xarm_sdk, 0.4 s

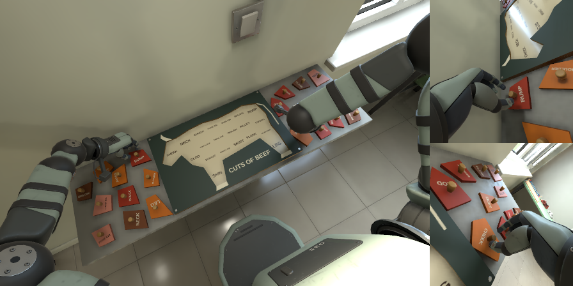R 405 -281 40, -1 -1 -100, 18 -98 0, 13, tips 12 21 104, 13 57 105, 5 37 62, -9 34 55. L 594 286 49, 0 0 -100, -50 87 0, 14, tips 12 -21 104, 13 -58 105, 5 -37 62, -8 -34 55. Base. Camera 231 108 649, 40 -13 -91, -44 -90 -6
right.set_servo_cartesian([405.1, -280.9, 39.7, 179.8, 0.4, 10.1])
right.set_gripper_position(139)
right.move_thumb(12.1, 21.3, 104.2)
right.move_index(12.6, 57.5, 105.0)
right.move_middle(5.4, 36.6, 62.3)
right.move_ring(-8.7, 34.0, 55.5)
left.set_servo_cartesian([594.1, 286.2, 49.5, 179.9, 0.3, -150.2])
left.set_gripper_position(145)
left.move_thumb(12.2, -20.8, 104.2)
left.move_index(12.9, -57.6, 105.4)
left.move_middle(5.2, -36.7, 62.5)
left.move_ring(-8.2, -33.8, 55.5)
base.move(0.0, 0.0, 0.0)

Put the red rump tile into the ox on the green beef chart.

right.set_servo_cartesian([405.1, -281.1, 39.8, 179.8, 0.4, 10.1])
right.set_gripper_position(137)
right.move_thumb(12.2, 21.2, 104.2)
right.move_index(12.7, 57.6, 104.8)
right.move_middle(5.3, 36.6, 62.4)
right.move_ring(-8.7, 34.0, 55.6)
left.set_servo_cartesian([594.8, 284.6, 43.5, 179.9, 0.3, -150.2])
left.move_index(12.0, -57.1, 104.8)
left.move_middle(5.2, -36.7, 62.7)
left.move_ring(-8.2, -33.8, 55.6)
base.move(-0.1, 0.1, 0.0)
